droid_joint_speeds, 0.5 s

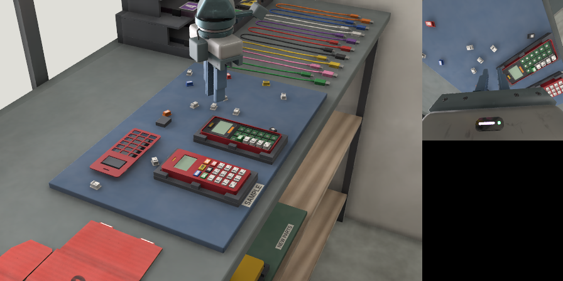R joints 22 44 35 90 -29 56 -31, 624 11 70, -1 0 -100, -80 60 1, 19. Torso joints 482. Camera 301 816 556, 31 -76 -57, -92 -38 0

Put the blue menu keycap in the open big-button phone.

[0.19, 0.53, 0.36, -0.83, -0.41, 0.49, -2.24, 0.83, 0.000]
